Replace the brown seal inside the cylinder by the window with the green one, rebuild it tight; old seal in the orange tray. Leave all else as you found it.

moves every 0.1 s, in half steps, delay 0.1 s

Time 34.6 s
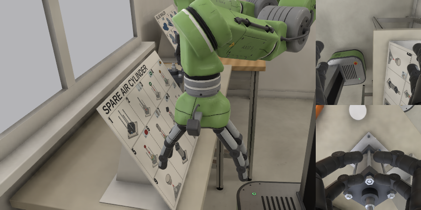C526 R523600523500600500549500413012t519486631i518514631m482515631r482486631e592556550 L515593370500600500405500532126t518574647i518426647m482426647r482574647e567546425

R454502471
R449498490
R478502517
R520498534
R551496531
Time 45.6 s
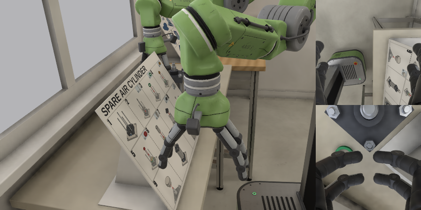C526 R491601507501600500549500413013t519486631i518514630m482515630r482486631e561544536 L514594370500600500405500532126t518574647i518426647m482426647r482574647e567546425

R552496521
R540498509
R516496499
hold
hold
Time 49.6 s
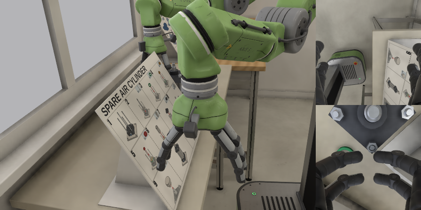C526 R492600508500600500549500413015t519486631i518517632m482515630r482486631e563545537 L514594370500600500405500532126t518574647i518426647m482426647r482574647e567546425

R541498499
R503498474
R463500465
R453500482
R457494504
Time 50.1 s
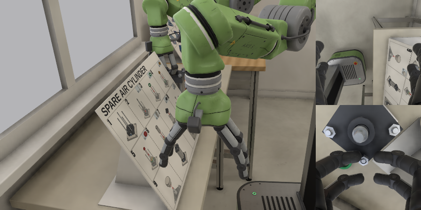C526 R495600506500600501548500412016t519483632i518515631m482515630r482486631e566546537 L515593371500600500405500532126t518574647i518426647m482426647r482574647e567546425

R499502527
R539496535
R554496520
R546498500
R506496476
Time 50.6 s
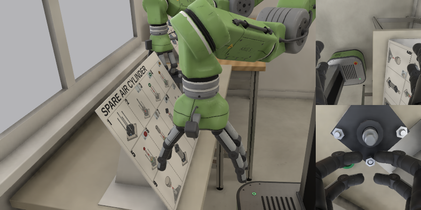C526 R498600509500600500549500413014t519486631i518515631m482515630r482486631e568548540 L515593370500600500405500532126t518574647i518426647m482426647r482574647e567546425

R463500467
R451502483
R465500510
R503500532
R541496540
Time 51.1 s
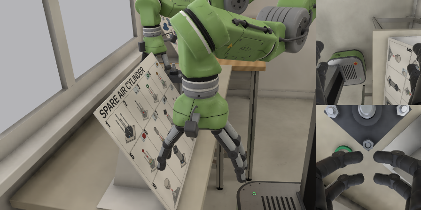C526 R491600506501600501549500413012t519486630i518515631m482515630r482486631e562544536 L514594370500600500405500532126t518574647i518426647m482426647r482574647e567546425

R551496527
R540500509
R517498495
hold
hold
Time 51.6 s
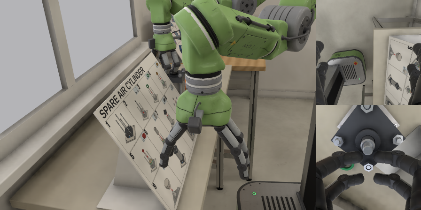C526 R499599510500600500549500413013t519486631i518515631m482515630r482486631e569549540 L515593370500600500405500532126t518574647i518426647m482426647r482574647e567546425

hold
R502498501
hold
R506498500e495510497
R507500494e495510495
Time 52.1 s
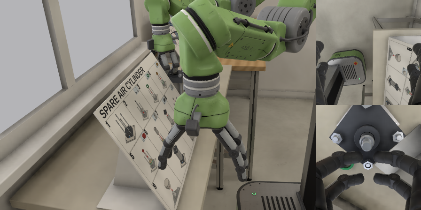C526 R498599509500600500549500413013t519486631i518515631m482515630r482486631e569549540 L515593370500600500405500532126t518574647i518426647m482426647r482574647e567546425

R499502484e491500490
R474498474e472476481
R458500477
R460494497
R482496518
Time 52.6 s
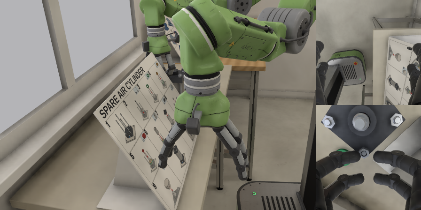C526 R493600505500600500549500413015t519484631i518515631m482515630r482486631e564547537 L515593370500600500405500532126t518574647i518426647m482426647r482574647e567547425

R520498534
R546498531
R549500511
R525500485i500497499
R483498469i500499500
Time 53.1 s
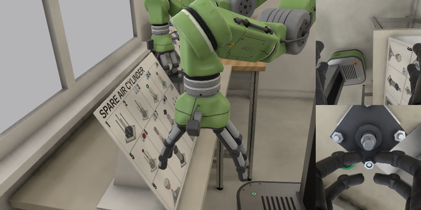C526 R499600509500600500549500413013t519486631i518515631m482515630r482486631e568550540 L515593370500600500405500532126t518574647i518426647m482426647r482574647e567547425

R455500473
R455498496
R477502515
R520500532
R549498534
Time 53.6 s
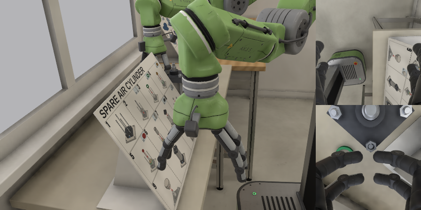C526 R491600507501600500549500413013t519486631i518514631m482515630r482486631e562545537 L514594370500600500405500532126t518574647i518426647m482426647r482574647e567547425

R547496520
R528498503
hold
hold
hold
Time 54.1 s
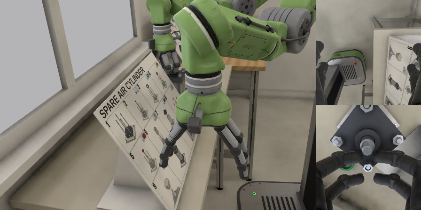C526 R499600510500600500549500413013t519486631i518515631m482515630r482486631e569550540 L515593370500600500405500532126t518574647i518426647m482426647r482574647e567547425

hold
hold
R505472503
R505454503500496500500
R506458498500486500500
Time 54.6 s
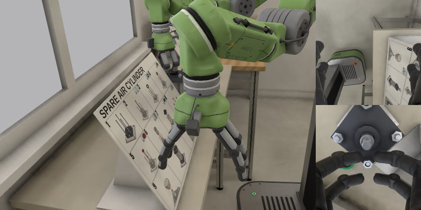C526 R498597509500600500549500413013t519486631i518514631m482515630r482486631e569549539 L515593370500600500405500532126t518574647i518426647m482426647r482574647e567547425

R509478495500472500500
R515490494500454500500
R521496492500438500500
R524498491500426500500
R529498492500422500500
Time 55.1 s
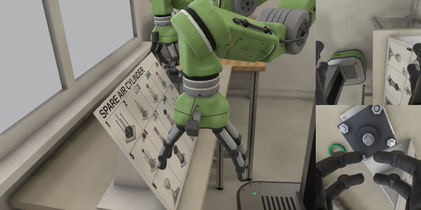C526 R501593508500600500578500437013t519486631i518514631m482515630r482486631e570547539 L514593370500600500405500532126t518574647i518426647m482426647r482574647e567547425

R529498494500420500500
R529498494500418500500
R527500494500418500500
R528500496500420500500
R527500499500426500500
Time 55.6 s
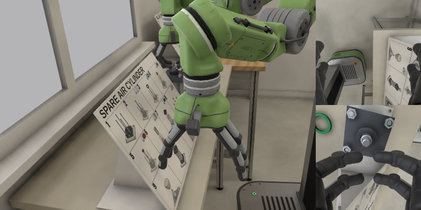C526 R508592506499600500600501504013t519486631i518514631m482515630r482486631e576546539 L515593370500600500405500532126t518574647i518426647m482426647r482574647e567547425

R525500501500436500500
R520508503500452500500
R513518502502466499500
R507536502501482498500
R505548503
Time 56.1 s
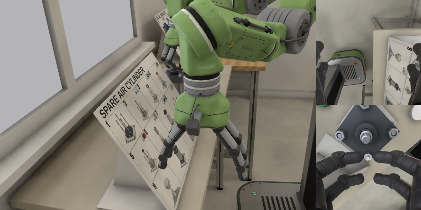C526 R513595505500600501588500548013t519486631i518514631m482515630r482486631e580546541 L515593370500600500405500532126t518574647i518426647m482426647r482574647e567547425

R510536505498500501500
R518512503
R528498482
R532496458
R515500452
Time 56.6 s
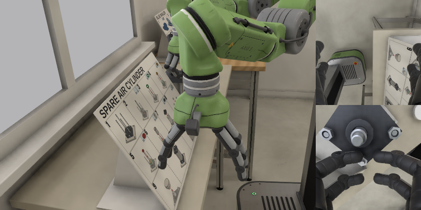C526 R515601505499600501588501548013t519485631i518514631m482515630r482486631e583550541 L514593370500600500405500532126t518574647i518426647m482426647r482574647e567547425

R500502456
R476500505t499503499
R472496541t499501500
R490498551
R512500536t500499500
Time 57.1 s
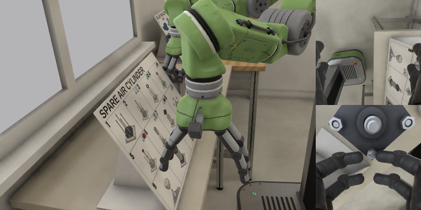C526 R513601502500600500587500549015t518486631i518517632m482515630r482486631e580549539 L515594369500600501405500532126t518574647i518426647m482426647r482574647e567547425

R532500495
R534498459
R515498450
R494500466t500505498
R473496508
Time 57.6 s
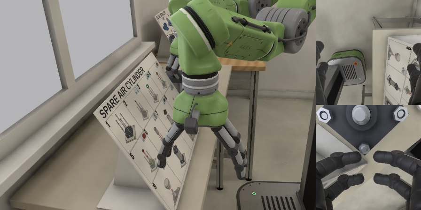C526 R516601498500600500587500549014t518485631i518514631m482515630r482486631e581549538 L515593370500600500405500532126t518574647i518426647m482426647r482574647e567547425

R471498544
R492500552
R514498535
R534500495i500498499
R534498459
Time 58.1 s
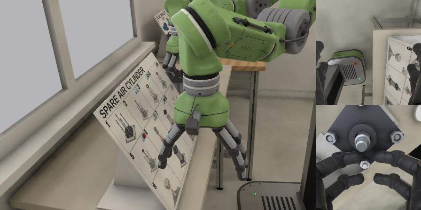C526 R514601506500600499587500549013t518486631i518515631m482515630r482486631e581550541 L514593371500600500405500532126t518574647i518426647m482426647r482574647e567547425

R513498451
R499498452
R487500485t499502498
R475496528
R478498540i500498499
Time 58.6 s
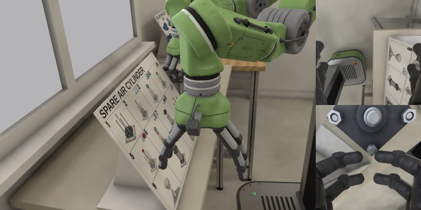C526 R514601500500600500587500549016t518486630i518517632m482515630r482486631e580549538 L515593369500600500405500532126t518574647i518426647m482426647r482574647e567547425

Ri500496498
Ri500496498
Ri500498499
hold
hold
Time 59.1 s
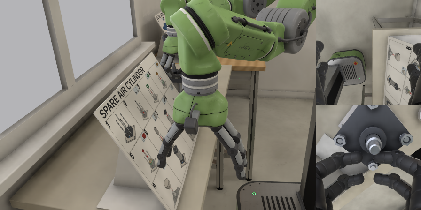C526 R511601505500600500587500549013t518486630i518514630m482515630r482486631e579549540 L514593371500600500405500532126t518574647i518426647m482426647r482574647e567547425

hold
R501498498
R499500498
hold
Ri500500501
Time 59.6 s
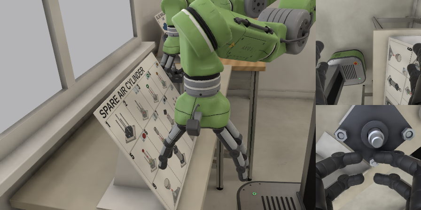C526 R511601503500600500587500549012t518486630i518514630m482515630r482486631e579549540 L515593370500600500405500532126t518574647i518426647m482426647r482574647e567547425

hold
R504498501
R514498506
R527498513
R535498498
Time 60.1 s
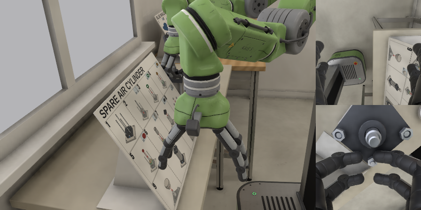C526 R512601504500600500587500549013t518486630i518514631m482515630r482486631e579549540 L515593370500600500405500532126t518574647i518426647m482426647r482574647e567547425

R537498469
R520500455t500501500
R496502466t500504499
R473498499
R467496537
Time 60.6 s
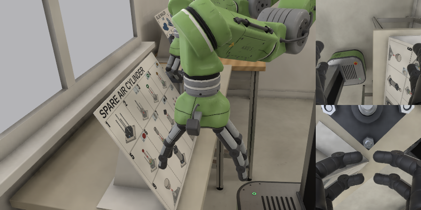C526 R515601497500600500587500549012t518486631i518514631m482515630r482486631e581549538 L515593370500600500405500532126t518574647i518426647m482426647r482574647e567547425

R485498550t500499500
R506498544t500499500i500495497
R530500504
R536498465i500499499
R519498451
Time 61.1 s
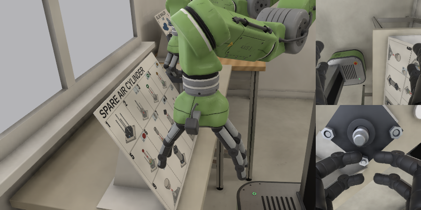C526 R515600504499600500588501548016t518483632i518514630m482515630r482486631e582550541 L514593371500600500405500532126t518574647i518426647m482426647r482574647e567547425

R498500463t500504498
R477498498
R467496538t500501500
R486498552
R504498545i500496499e516500518
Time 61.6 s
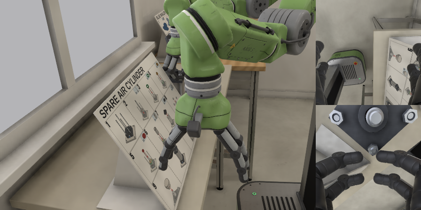C526 R512600501500600500587500548017t518486630i518519632m482515630r482486631e579549538 L515593369500600500405500532126t518574647i518426647m482426647r482574647e567547425

R528502504
R536498465
R522498452
R501500460
R477498498
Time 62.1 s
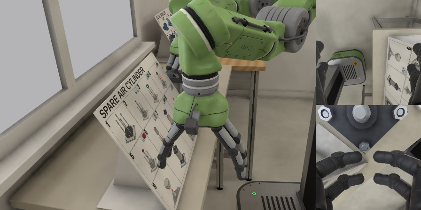C526 R516600499500600500587500549013t518485631i518514631m482515630r482486631e582549539 L514593370500600500405500532126t518574647i518426647m482426647r482574647e567546425

R467496537
R485498550
R502498551
R526502511
R533500470
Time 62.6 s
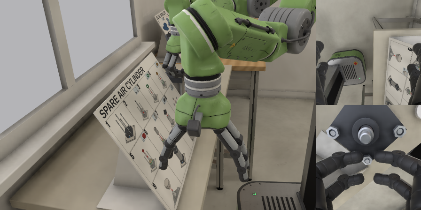C526 R514600505500600500588500548013t518486631i518515631m482515630r482486631e581549541 L515593370500600500405500532126t518574647i518426647m482426647r482574647e567546425

R521498450
R503500453
R479498493
R471496535
R481498549
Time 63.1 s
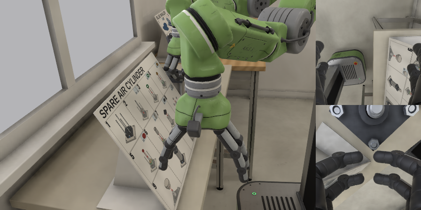C526 R514600498500600500587500549013t518486631i518515631m482515630r482486631e580548538 L515594369500600501405500532126t518574647i518426647m482426647r482574647e567546425

R490498546
R503502524i500496498
hold
hold
hold
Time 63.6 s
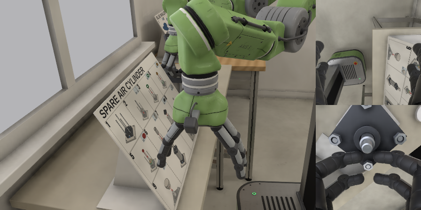C526 R512600505500600500587500549012t518486631i518514630m482515630r482486631e580549541 L514593371500600500405500532126t518574647i518426647m482426647r482574647e567546425

R513496501
R518498503
R527500486
R529500463
R515502456t500502499
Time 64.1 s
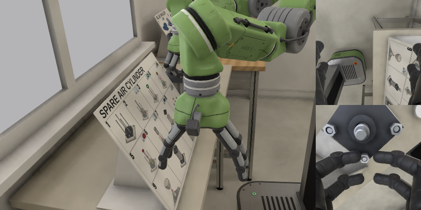C526 R515600503500600500587501549016t519483632i518514630m482515630r482486631e582549541 L514593370500600500405500532126t518574647i518426647m482426647r482574647e567546425

R488502474t500503498
R472496510t500501499
R472498541
R493498548
R514498534t500500501
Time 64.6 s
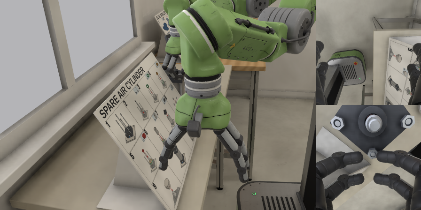C526 R512600502500600500587500548016t518486630i518518631m482515630r482486631e579548539 L515593369500600500405500532126t518574647i518426647m482426647r482574647e567546425

R532500495i500498500
R532498460
R517498449t500501499
R491500469t500503498
R472496510
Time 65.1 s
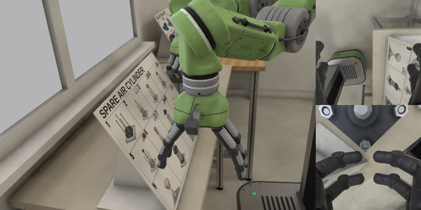C526 R516600498500600500587500549013t519485631i518514631m482515630r482486631e582549539 L514593370500600500405500532126t518574647i518426647m482426647r482574647e567546425

R471498546
R493498550
R507500546
R529502500
R531498462
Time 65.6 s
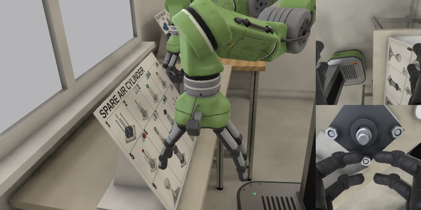C526 R514600505500600500587500548013t519486630i518515631m482515630r482486631e581549541 L514593370500600500405500532126t518574647i518426647m482426647r482574647e567546425

R515498450
R494500466
R475498507
R471498544
R491498550
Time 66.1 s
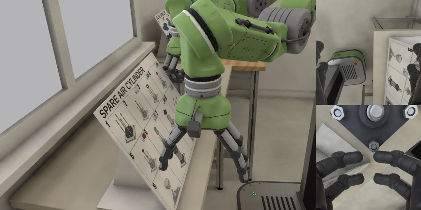C526 R514600499501600500587499549015t519486630i518517632m482515630r482486631e580548538 L515593369500600501405500532126t518574647i518426647m482426647r482574647e567546425

R512498536
R534502495
R534498457
R515498450
R493500469
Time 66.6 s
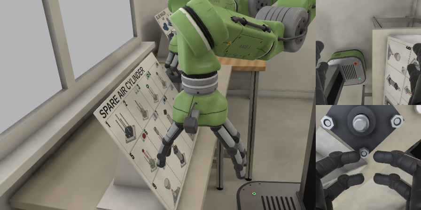C526 R516600500500600500587500549015t519484631i518515631m482515630r482486631e582549540 L514593371500600500405500532126t518574647i518426647m482426647r482574647e567546425

R474496510
R471498544
R491498550
R512498536
R531502493
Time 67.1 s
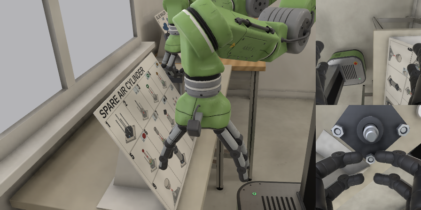C526 R513599504500600500587500549014t519486630i518516631m482515630r482486631e580548540 L515593370500600500405500532126t518574647i518426647m482426647r482574647e567546425

R534498457
R515498452
R490500474
R470498513
R469500544
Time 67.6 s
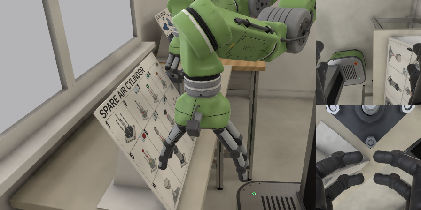C526 R515600497500600500587500549013t519486630i518514631m482515630r482486631e581549538 L515593370500600500405500532126t518574647i518426647m482426647r482574647e567546425

R486498546
R498500536
R508500514
hold
hold
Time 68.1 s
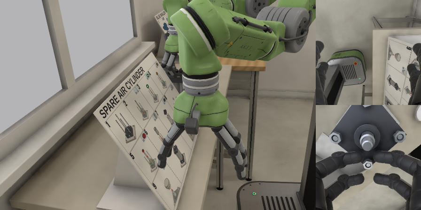C526 R512600505500600500587500549013t519486630i518515631m482515630r482486631e580549541 L514593371500600500405500532126t518574647i518426647m482426647r482574647e567546425

hold
hold
hold
R500500506
R498502509
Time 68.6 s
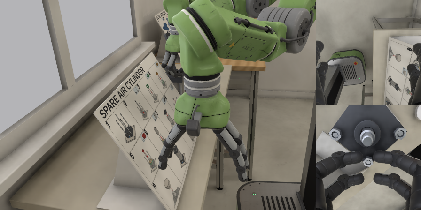C526 R513600504500600500587500549013t519486630i518514631m482515630r482486631e580549541 L515593370500600500405500532126t518574647i518426647m482426647r482574647e567546425

hold
R501500504
hold
hold
hold
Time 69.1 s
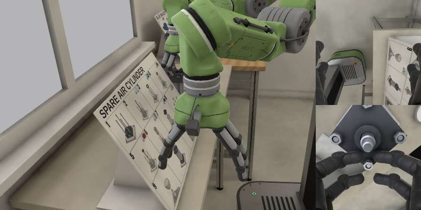C526 R512600505500600500587500549013t519486630i518514631m482515630r482486631e580549541 L515593370500600500405500532126t518574647i518426647m482426647r482574647e567546425

R501474504
R500450508
R487436529
R475442551
R463458573
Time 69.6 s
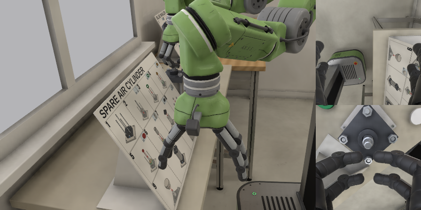C526 R510591509500600500587501549013t519486630i518514631m482515630r482486631e579545541 L515593370500600500405500532126t518574647i518426647m482426647r482574647e567546425

R460484580
R469526565
R480560541
R493572519
R499560504
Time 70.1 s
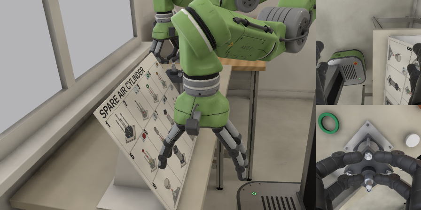C526 R502595524501600500587500549013t519486630i518514631m482515630r482486631e575544546 L514593370500600500405500532126t518574647i518426647m482426647r482574647e567546425

R495534497
R489512499
R477500523
R476500546
R490498553
